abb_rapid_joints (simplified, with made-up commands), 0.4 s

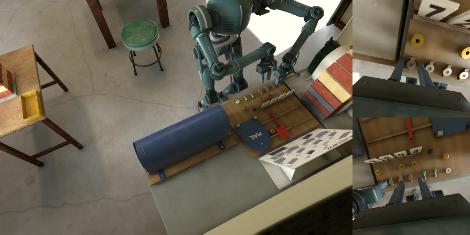R joints 71 8 -82 100 -124 98 87, 426 46 908, 29 0 -96, 1 -100 0, 36. L joints 71 48 -101 106 66 -68 64, 420 208 777, 8 0 -100, 0 -100 0, 36. Torso joints 391. Base. Camera 1012 -718 2023, -47 13 -87, 41 91 -9
T_ROB_R: MoveAbsJ [71.2,7.8,-81.7,99.9,-124.5,98.1,86.7], v10, fine, tool0;
T_ROB_R: g_MoveTo 35.7;
T_ROB_L: MoveAbsJ [71.5,48.4,-101.0,106.5,65.6,-68.4,64.5], v10, fine, tool0;
T_ROB_L: g_MoveTo 35.9;
Set_torso [391.0];
Set_base [0.0,0.0,0.0];

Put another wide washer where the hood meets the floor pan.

T_ROB_L: MoveAbsJ [71.5,48.4,-101.0,106.5,65.6,-68.3,64.5], v10, fine, tool0;
T_ROB_L: g_MoveTo 21.8;
Set_base [-0.1,-0.2,0.0];
